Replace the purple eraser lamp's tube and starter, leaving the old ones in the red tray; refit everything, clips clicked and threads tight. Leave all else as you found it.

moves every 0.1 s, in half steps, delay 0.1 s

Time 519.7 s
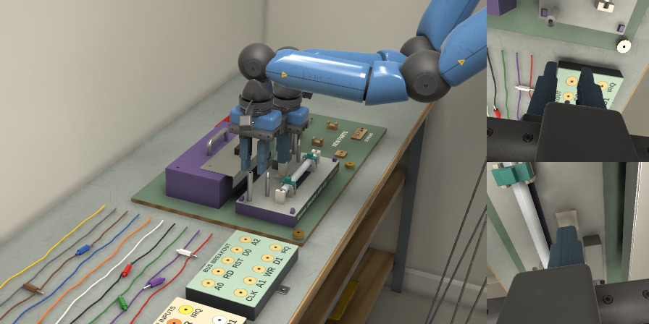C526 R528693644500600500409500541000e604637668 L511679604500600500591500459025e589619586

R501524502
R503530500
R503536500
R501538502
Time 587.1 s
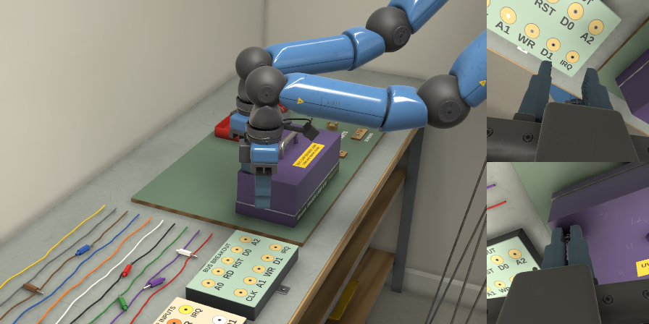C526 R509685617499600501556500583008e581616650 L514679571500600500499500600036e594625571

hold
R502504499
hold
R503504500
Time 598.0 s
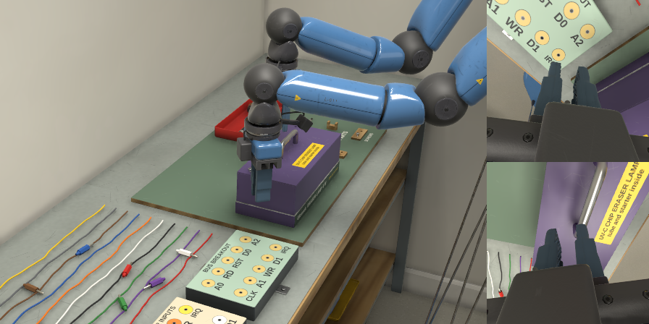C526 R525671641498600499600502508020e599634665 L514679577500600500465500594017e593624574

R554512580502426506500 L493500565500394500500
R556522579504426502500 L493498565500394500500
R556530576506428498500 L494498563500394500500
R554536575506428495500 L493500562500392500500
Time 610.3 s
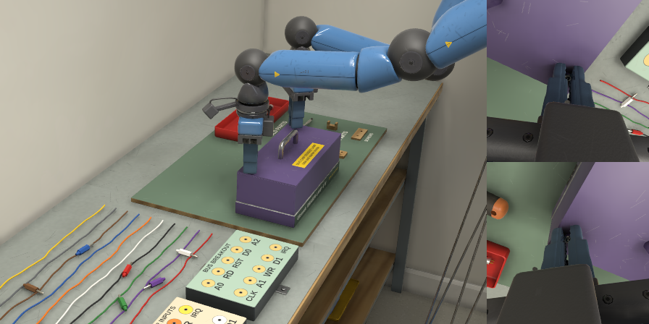C526 R536686677500600500526500403008e615642679 L509686617500600500493500400007e583611593

hold
R500500500500488500500 L500500500500488500500
R500502500500446500500 L500500500500446500500
R502502499500404500500 L500500500500404500500
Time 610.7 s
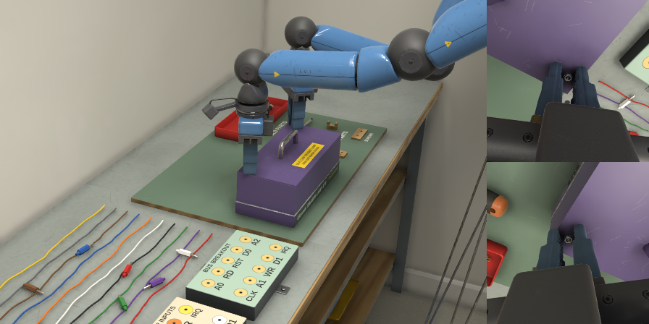C526 R536686677500600500535500406016e615642679 L509686617500600500503500400015e583611593

R502502499500386500500 L500500500500386500500
R500502500500384500500 L500500500500384500500
R499502498500384500500 L500500500500384500500
R502500499500384500500 L500500500500384500500
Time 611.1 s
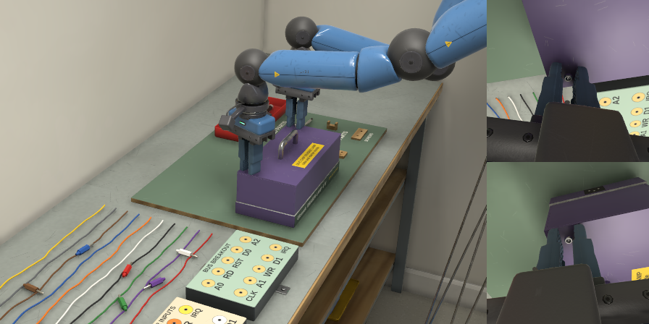C526 R536686677499600500594501465016e615642679 L509686617500600500577500437015e583611593

R501500502500384500500 L500500500500384500500
R500500500502384499500 L502500499500384500500
R500500500502384499500 L502500499499384498500
R500500500500384500500 L500498500499384498500
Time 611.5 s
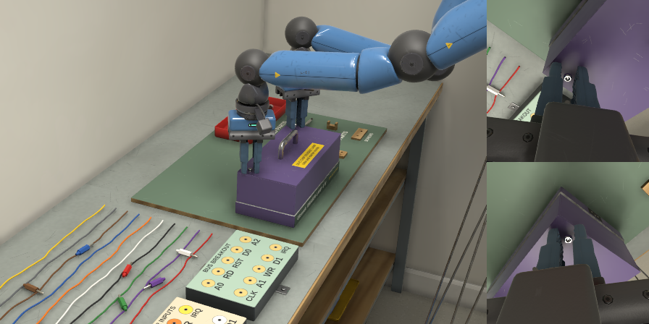C526 R536686677500600500586500551016e615642679 L509686617500600500598500521015e584611593

R500500500500384500500 L500500500500384500500
R500498500500384500500 L500500500500384500500
R500498500500382500500 L500498500500384500500
R500498500502384499500 L500498500500384500500
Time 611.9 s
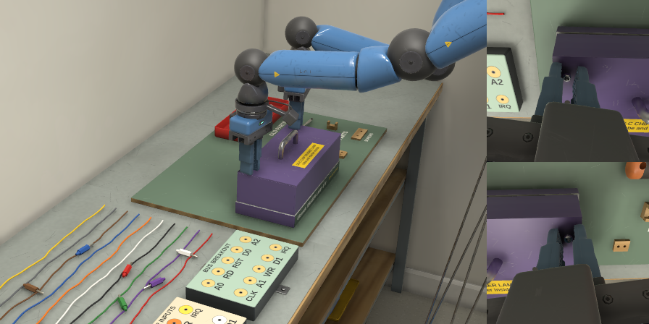C526 R536686677500600500514500599016e615642679 L509686617500600500545500589015e583611593

R500500500502384499500 L500500500500384500500
R502500499500384500500 L500500500500384500500
R500498500500384500500 L500498500500382500500
R500498500500384500500 L502498499500382500500
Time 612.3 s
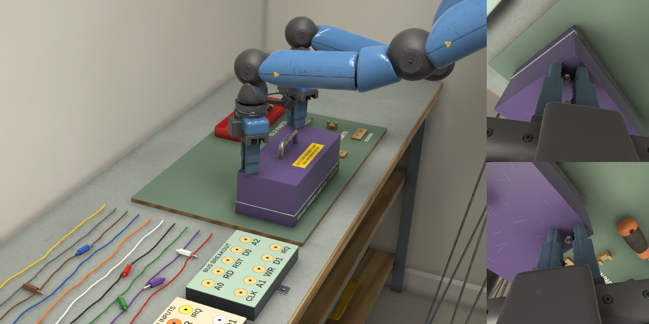C526 R536686677500600500432500573016e615642679 L509686617500600500459500591015e583611593

R500498500500384500500 L502500499500384500500
R500500500500384500500 L500500500500384500500
R500500500500382500500 L500498500500384500500
R500500500500384500500 L500500500500384500500
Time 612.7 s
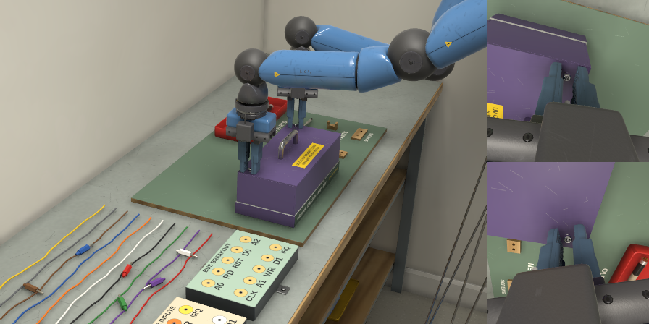C526 R536686677500600500400500493016e615642679 L509686617500600500403500525015e583611593

R503498500500384500500 L501500502500384500500
R503498500500384500500 L501498502500384500500
R500500500500384500500 L502500499500384500500
R500500500500394500500 L500500500500394500500
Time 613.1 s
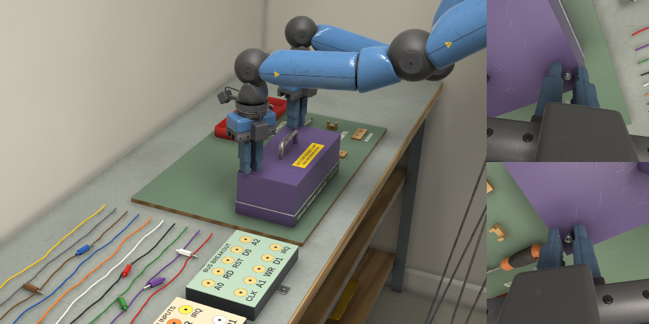C526 R536686677500600500443500418016e615642679 L509686617500600500420500440015e584611593

R500500500500438500500 L500500500500438500500
R500500500500480500500
hold
hold
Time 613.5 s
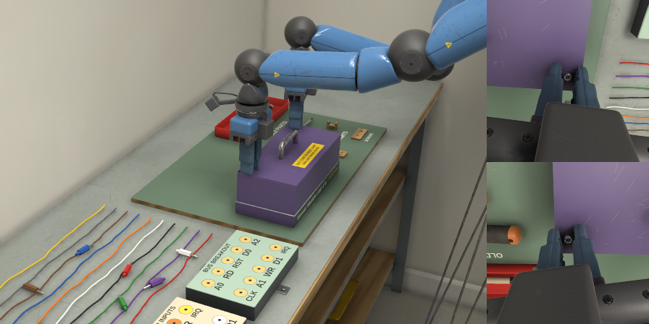C526 R536686677500600500479500402016e615642679 L509686617500600500448500414015e584611593

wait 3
L503498500
hold
hold
R502498499500500500484 L500500500500498500484
hold
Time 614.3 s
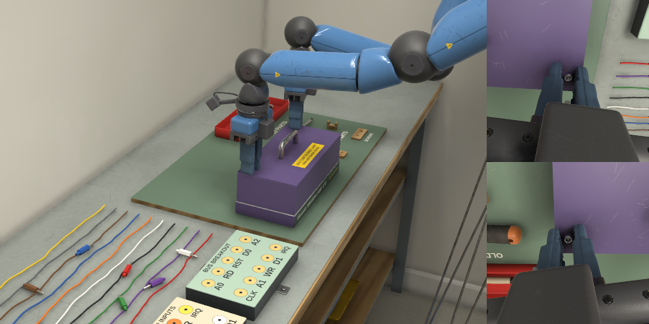C526 R536686677500600500479500402016e615642679 L509686617500600500448500415015e584612593

R500500500
hold
L501498502500502500500
R500500500500532500500 L501498502500532500500
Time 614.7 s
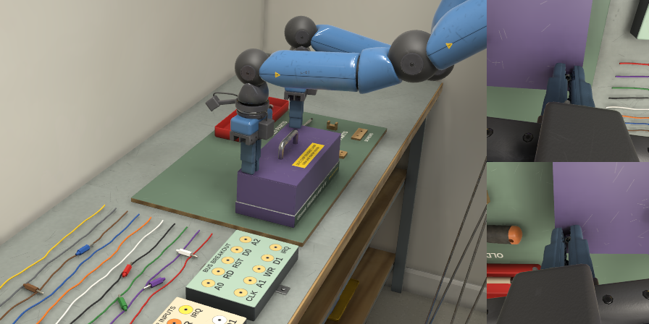C526 R536686677500600500479500402008e615642679 L509686617500600500449500414007e584611593

R500500500501580502500 L501498502500578500500
R500500500501606502500 L501498502500608500500
R500500500500614500500 L501500502500616500500
R500500500498616501500 L501500502500616500500
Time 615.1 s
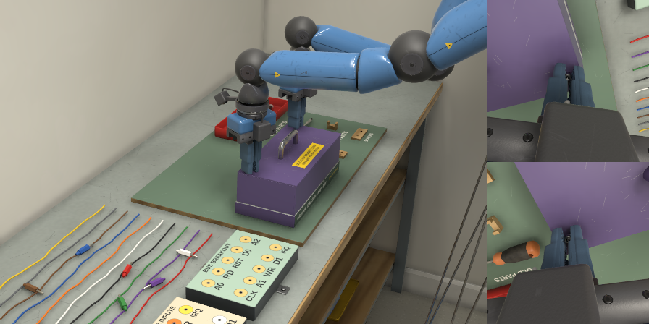C526 R536686677500600500434500425008e615642679 L509686617500600500413500450007e584611593

R500500500500616500500 L501500502500616500500
R500500500500616500500 L501500502500616500500
R500500500500616500500 L501500502500616500500
R500500500500616500500 L501500502500616500500
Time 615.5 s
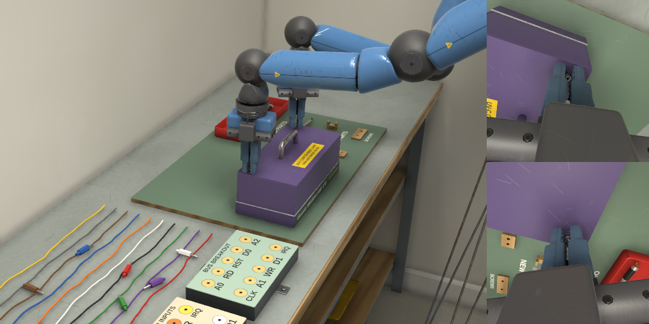C526 R536686677500600500400500504008e615642679 L509686617500600500407500536007e584611593

R500500500500618500500 L501500502500616500500
R500500500500618500500 L501500502500616500500
R500500500500616500500 L501500502500616500500
R500500500500616500500 L501500502499616498500
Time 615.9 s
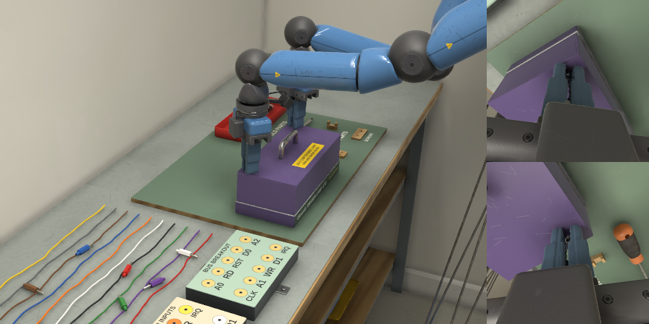C526 R536686677500600500441500581008e615642679 L509686617499600500469500595007e584612593

R502500499501616502500 L501500502499616498500
R502500499501616502500 L501500502502616499500
R502500499498616501500 L501500502502618499500
R502500499498616501500 L501500502500616500500
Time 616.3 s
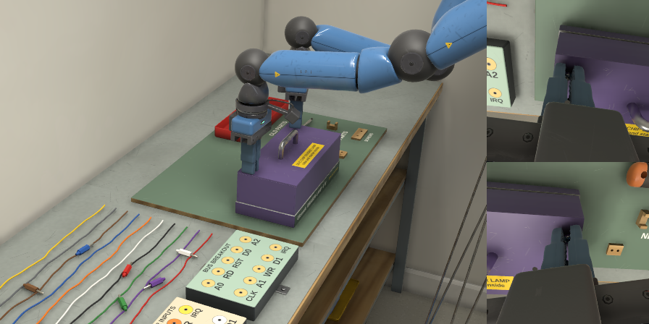C526 R536686677500600501526499597008e615642679 L509686617500600500555500584007e584611593

R502500499498616501500 L501500502500616500500
R502500499498616501500 L501500502500616500500
R502500499498616501500 L501500502500616500500
R502500499500616500500 L501500502500616500500
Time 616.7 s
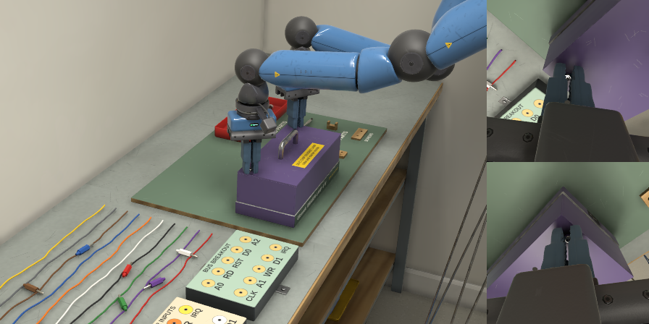C526 R536686677500600501592500540008e615642679 L509686617500600500600500510007e584611593

R502500499500616500500 L501500502500618500500
R502500499498616501500 L501500502502618499500
R500500500498616501500 L501500502502616499500
R500500500498616501500 L501500502500616500500
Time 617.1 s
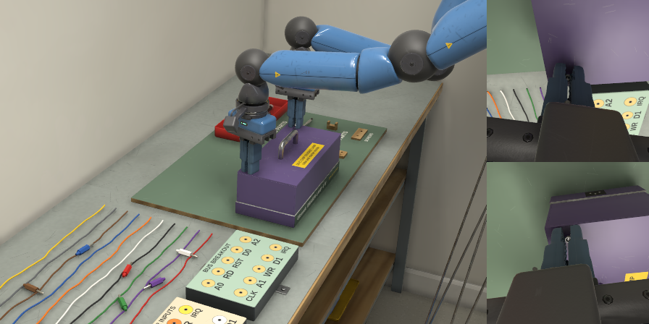C526 R536686677500600501589500454008e615642679 L509686617500600500569500428007e584611593

R500500500500616500500 L501500502500616500500
R500500500500586500500 L501500502500586500500
R500500500500538500500 L501500502499538498500
hold
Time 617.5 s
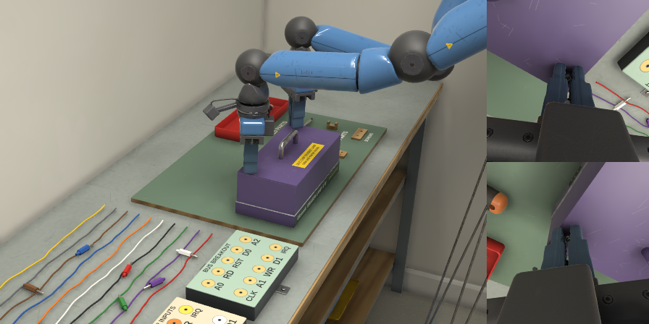C526 R536686677500600500529500404008e615642679 L509686617499600500497500400007e584612593

hold
R500500500500500500510 L501500502502500499510
R500500500500500500508 L501500502502500499508
hold
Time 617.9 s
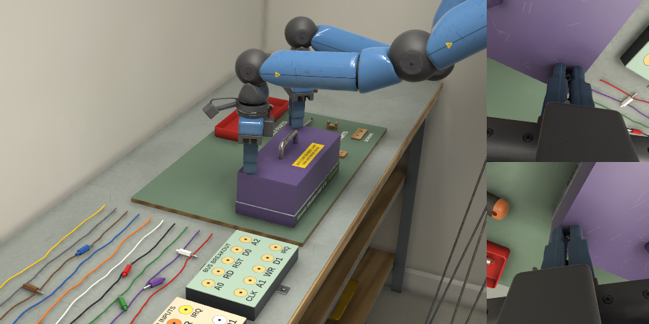C526 R536686677500600500525500403008e615642679 L509686617500600500493500400007e584611593

hold
R500500500
hold
R500500500500490500500 L502500499500488500500
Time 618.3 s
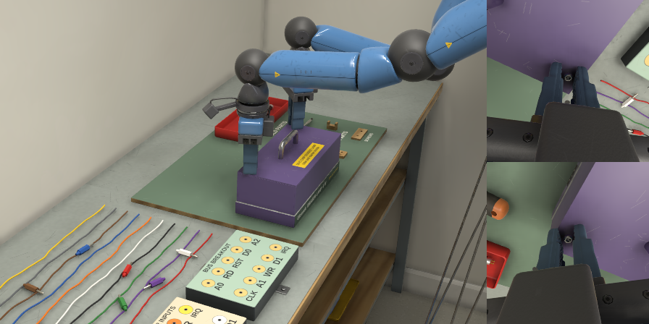C526 R536686677500600500526500403016e615642679 L509686617500600500493500400015e584611593

R500500500500446500500 L502500499500444500500
R502500499500404500500 L500500500500404500500
R502498499500386500500 L499500498500386500500
R500498500500384500500 L499498498500384500500
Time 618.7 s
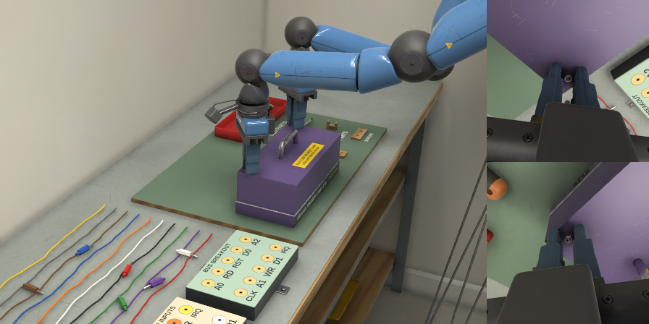C526 R536686677500600500561500420016e615642679 L509686617500600500532500405015e584611593

R500500500500384500500 L500498500499384498500
R500500500500384500500 L500500500499384498500
R501500502500384500500 L500500500498384501500
R501500502500384500500 L502498499498384501500
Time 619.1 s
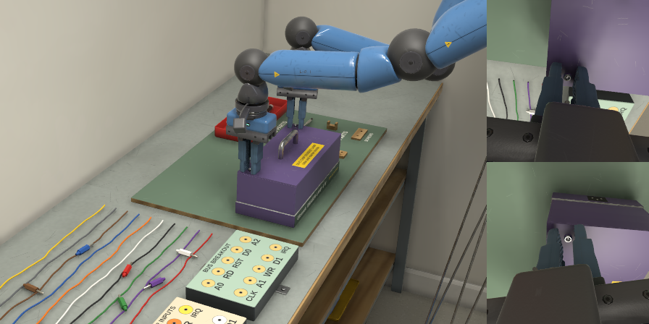C526 R536686677500600500600501497016e615642679 L509686617500600500594500466015e583611593

R502498499502384499500 L502498499500384500500
R502498499502384499500 L500500500500384500500
R500500500500384500500 L500500500500384500500
R500500500499384498500 L500498500500384500500
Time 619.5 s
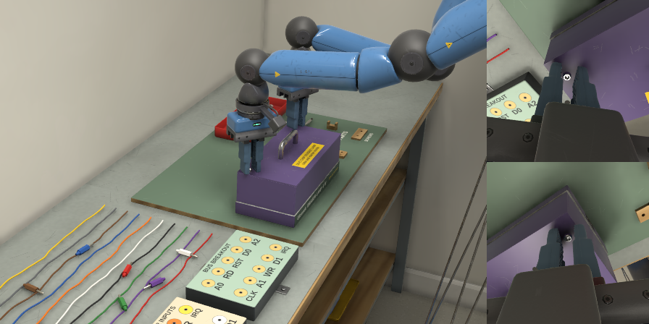C526 R536686677500600501565500576016e615642679 L509686617500600500586500552015e584611593

R500500500500384500500 L500498500500382500500
R501498502500384500500 L501500502500382500500
R501498502502382499500 L503500500500384500500
R500498500500382500500 L502498499500384500500
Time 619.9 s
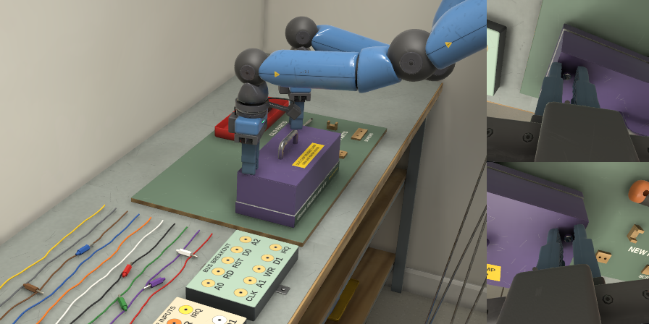C526 R536686677500600500481500598016e615642679 L509686617500600500513500599015e584611593

R502500499500384500500 L500498500500384500500
R502500499500384500500 L500500500500384500500
R500500500500384500500 L500500500500384500500
R500498500500384500500 L500500500498384501500
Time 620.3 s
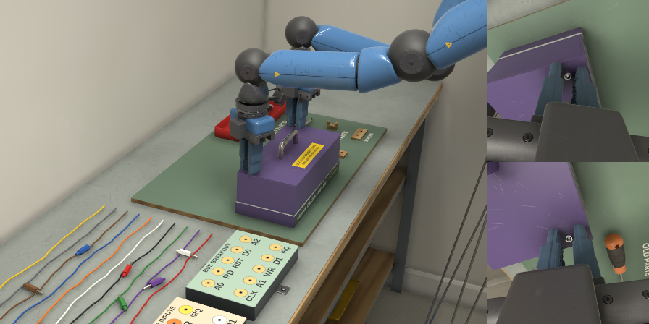C526 R537686677500600500412500547016e615642679 L509686617500600500431500572015e584611593

R500498500500384500500 L500498500498384501500
R500500500500384500500 L501498502500384500500
R500500500500384500500 L500500500500384500500
R500498500501384502500 L500500500500384500500
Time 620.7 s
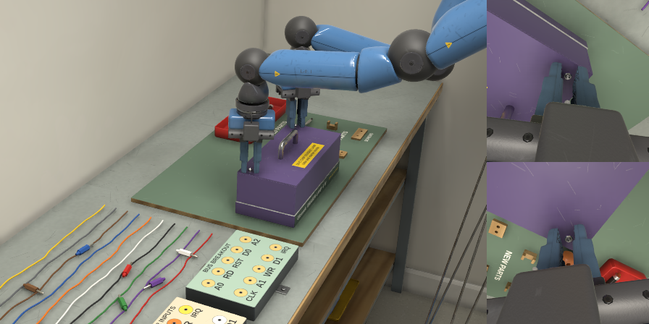C526 R536686677500600500408500461016e615642679 L509686617500600500400500492015e584611593

R500498500501384502500 L500500500500384500500
R502500499500394500500 L502500499498394501500
R502500499500438500500 L500498500498438501500
R501500502500480500500 L501498502500480500500
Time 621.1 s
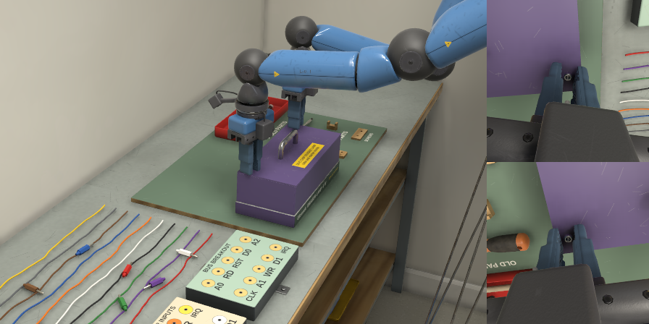C526 R536686677500600500470500405016e615642679 L509686617500600500442500419015e584611593

hold
hold
R500500500500502500484 L500500500500502500484
hold
R502498499500500500500
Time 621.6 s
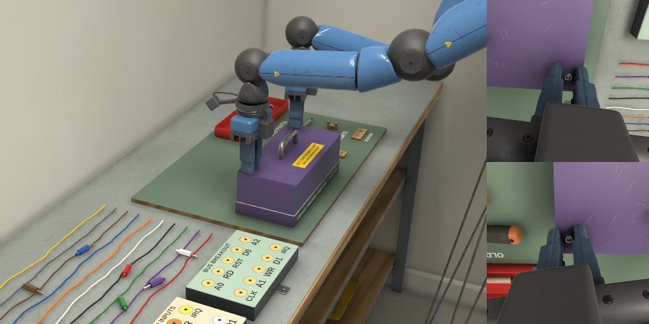C526 R536686677500600500478500402016e615642679 L509686617500600500449500414015e584611593

hold
hold
hold
R500498500500512500500 L501500502501510502500
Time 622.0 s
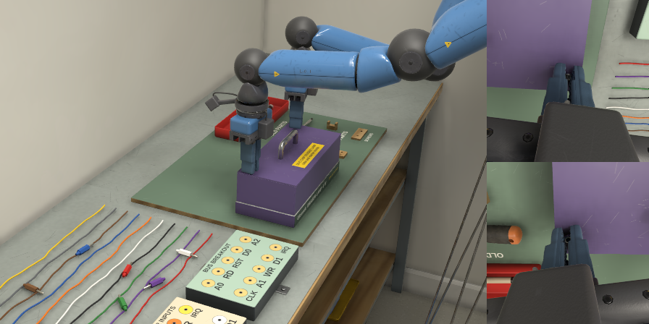C526 R536686677500600500478500402008e615642679 L509686617500600499448500414007e584611593

R500498500500554500500 L501500502501554502500
R500498500500596500500 L501500502500596500500
R500498500500612500500 L501500502500614500500
R500498500500616500500 L501500502502616499500
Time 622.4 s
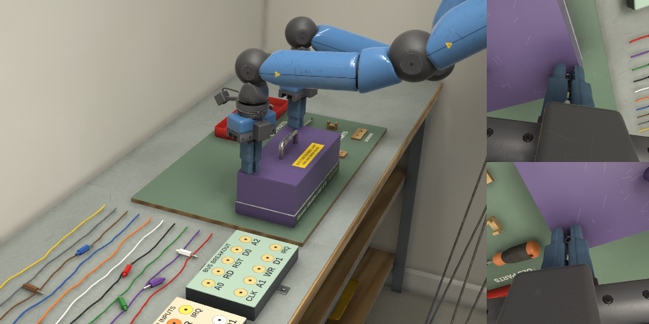C526 R536686677500600500434500425008e615642679 L509686617500600500414499450007e584611593

R500498500500616500500 L501500502502616499500
R501498502500616500500 L501500502500616500500
R501498502500616500500 L501500502500616500500
R503500500500616500500 L501500502500616500500
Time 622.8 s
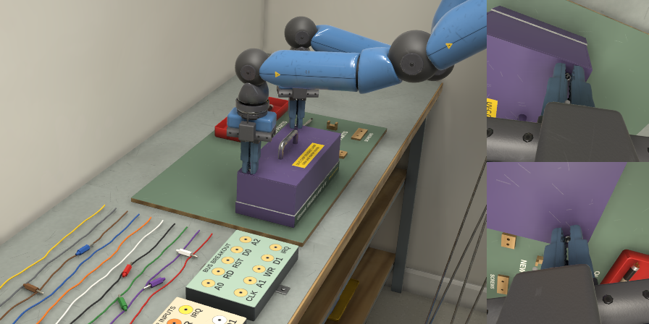C526 R536686677500600500400500504008e615642679 L509686617500600500407500536007e584611593

R503500500500618500500 L501500502500616500500
R503500500500616500500 L501500502500616500500
R503500500500616500500 L501500502500616500500
R503500500500616500500 L501500502500616500500
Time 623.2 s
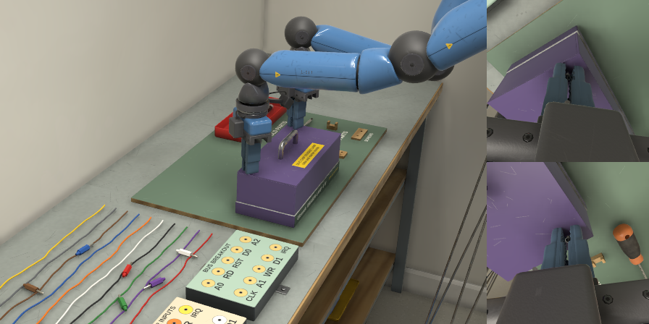C526 R536686677500600500441500581008e615642679 L509686617499600500469500595007e584612593

R503500500500616500500 L501500502500618500500
R503500500500616500500 L501500502499618498500
R503500500500616500500 L501500502499616498500
R503500500500616500500 L501500502500616500500
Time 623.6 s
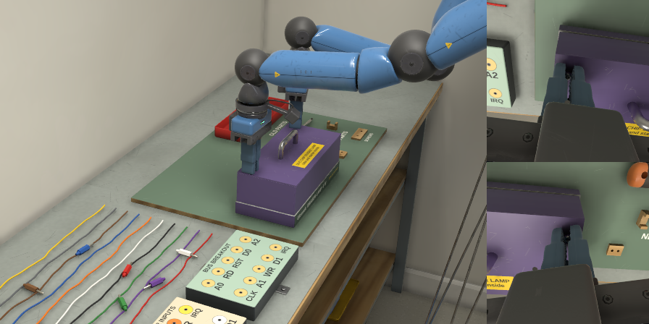C526 R536686677500600500526500597008e615642679 L509686617500600500555500583007e584611593

R503500500500618500500 L501500502500616500500
R503500500500618500500 L501500502500616500500
R502500499498616501500 L501500502500616500500
R502500499498616501500 L501500502502616499500
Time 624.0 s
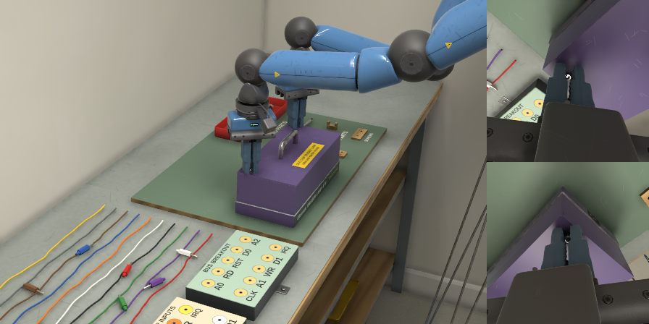C526 R536686677500600501592500540008e615642679 L509686617500600499600500510007e584611593

R502500499500616500500 L501500502502618499500
R502500499500616500500 L501500502500618500500
R502500499500616500500 L501500502500616500500
R502500499500616500500 L501500502502616499500
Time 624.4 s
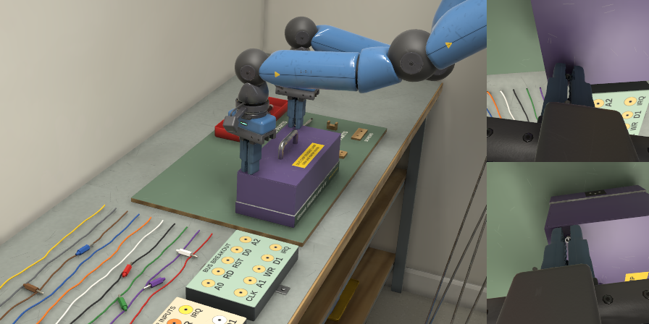C526 R536686677500600500589500454008e615642679 L509686617500600499569500428007e584611593

R502500499500616500500 L501500502502616499500
R502500499500606500500 L501500502500604500500
R502500499500562500500 L501500502500562500500
R502500499500520500500
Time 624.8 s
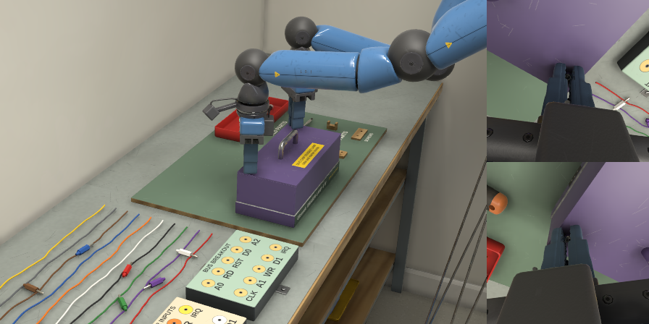C526 R536686677500600500529500404008e615642679 L509686617500600499497499400007e584611593

hold
L501500502502500499500
hold
hold
R502500499499500498510 L501500502500500500510
